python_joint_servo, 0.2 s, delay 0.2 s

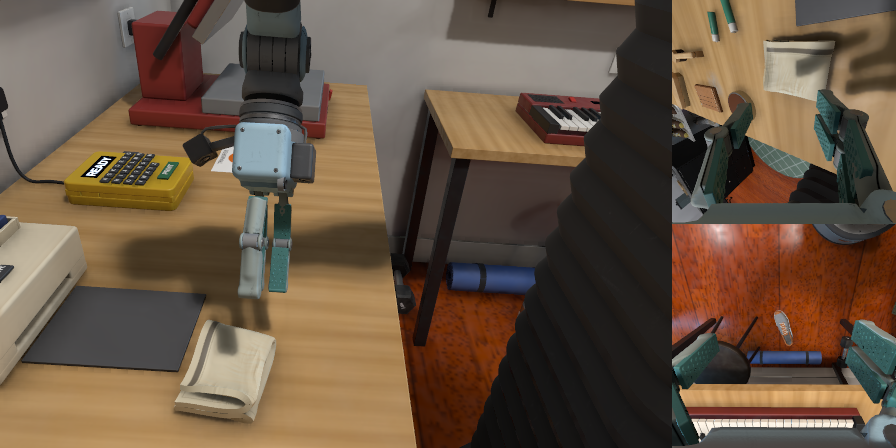R joints 28 22 76 20 -105 -5, 429 -354 944, 0 0 -100, 0 100 0, 120. L joints -65 76 89 77 -60 -96, -50 526 900, -58 0 -81, 81 -9 -58, 64. Torso joints 493. Camera -422 466 1206, 84 -3 -54, 1 -100 7
right.servo_j([0.495, 0.385, 1.331, 0.348, -1.841, -0.094])
right.gripper.move(0.120)
left.servo_j([-1.136, 1.333, 1.561, 1.341, -1.051, -1.669])
left.gripper.move(0.064)
torso.move(0.493)

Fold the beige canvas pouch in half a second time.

right.servo_j([0.495, 0.385, 1.331, 0.350, -1.842, -0.093])
left.servo_j([-1.084, 1.479, 1.673, 1.414, -1.023, -1.530])
left.gripper.move(0.068)
